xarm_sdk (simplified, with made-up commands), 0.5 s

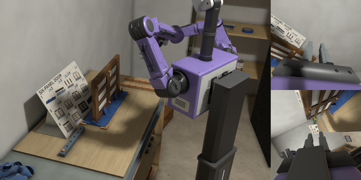R 528 -53 1170, -8 95 -31, -16 -32 -93, 22. L 434 88 1365, 90 43 -13, 43 -75 50, 23. Base. Camera -711 1219 1924, 62 -61 -49, -69 -72 3
right.set_servo_cartesian([527.6, -53.1, 1170.5, -108.3, 10.1, 1.3])
right.set_gripper_position(198)
left.set_servo_cartesian([434.2, 88.0, 1365.4, 104.5, -59.0, 103.0])
left.set_gripper_position(212)
base.move(0.0, 0.0, 0.0)

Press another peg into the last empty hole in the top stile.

right.set_servo_cartesian([587.2, -55.1, 1067.6, -113.7, 51.7, -34.8])
left.set_servo_cartesian([434.6, 87.7, 1365.2, 104.5, -59.0, 103.0])
